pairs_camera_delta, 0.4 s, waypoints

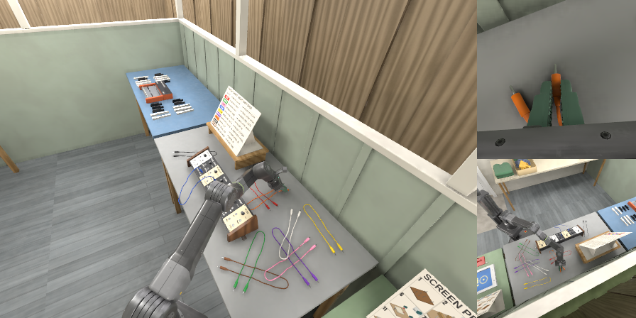R 266 173 1341, 63 52 58, 16 65 -75, 9. Base. Camera 1012, 2 -76 -65

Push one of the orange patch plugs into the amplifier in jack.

position x=+7 y=-11 z=-23 rotation rx=-0.1 ry=-0.3 rz=+0.2 grip=-9
